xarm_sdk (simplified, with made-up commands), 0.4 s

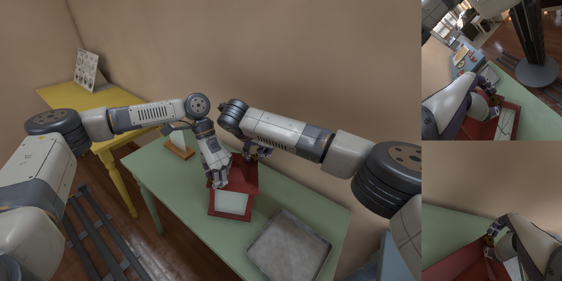R 614 56 971, 1 0 -100, 70 -71 1, 29, tips 15 25 124, 24 69 125, 6 68 125, -10 40 66, -21 39 60. L 466 157 971, 0 0 -100, 57 82 0, 29, tips 15 -25 124, 24 -69 125, 6 -69 125, -10 -41 66, -21 -39 59. Base. Camera 129 31 1409, 73 28 -62, 36 -93 0
right.set_servo_cartesian([613.5, 56.3, 971.0, 179.6, -0.1, 44.6])
right.set_gripper_position(254)
right.move_thumb(15.0, 24.8, 124.1)
right.move_index(24.0, 68.7, 125.0)
right.move_middle(6.4, 68.4, 124.6)
right.move_ring(-9.8, 40.1, 65.9)
right.move_little(-21.2, 39.0, 59.7)
left.set_servo_cartesian([466.2, 156.9, 970.9, -180.0, 0.3, 145.2])
left.set_gripper_position(255)
left.move_thumb(15.1, -25.0, 124.4)
left.move_index(23.9, -68.9, 125.3)
left.move_middle(6.4, -68.6, 125.2)
left.move_ring(-10.2, -40.5, 65.5)
left.move_little(-21.3, -38.9, 59.5)
base.move(0.0, 0.0, 0.0)

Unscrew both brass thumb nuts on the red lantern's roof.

right.set_servo_cartesian([614.8, 56.7, 970.9, 179.8, 0.4, 45.1])
right.set_gripper_position(186)
right.move_thumb(15.0, 28.8, 124.1)
right.move_index(24.0, 64.7, 125.0)
right.move_middle(6.4, 64.4, 124.6)
right.move_ring(-9.9, 40.1, 65.5)
right.move_little(-21.0, 38.9, 59.7)
left.set_servo_cartesian([466.8, 157.5, 970.5, -180.0, 0.2, 145.7])
left.set_gripper_position(160)
left.move_thumb(15.1, -30.0, 124.4)
left.move_index(23.9, -63.9, 125.3)
left.move_middle(6.5, -63.6, 125.2)
left.move_ring(-10.3, -40.7, 64.8)
left.move_little(-20.9, -38.9, 59.4)
base.move(0.0, 0.2, 0.0)
